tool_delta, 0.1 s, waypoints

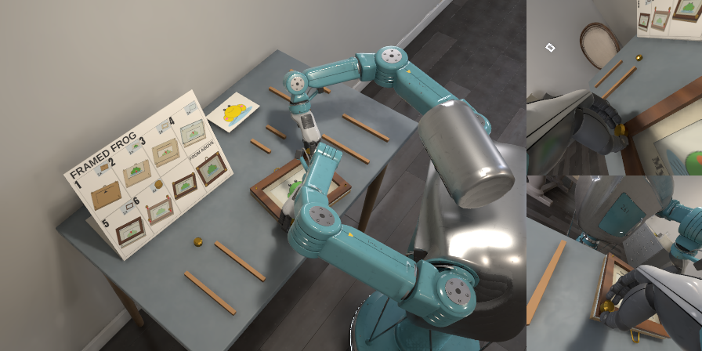R 134 1183 981, 0 100 0, 33 0 -94, 23, tips 15 27 125, 24 65 125, 7 65 126. L 73 1183 722, -1 100 0, 65 0 76, 24, tips 15 -28 125, 23 -67 125, 6 -67 125. Base. Camera 1234, -1 80 60, 100 1 0

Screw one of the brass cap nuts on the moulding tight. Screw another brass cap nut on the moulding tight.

R500500501501500501499t500501500i500500500m500501500 L500500502500500501498t500502500i500502500m500503500 B500500500
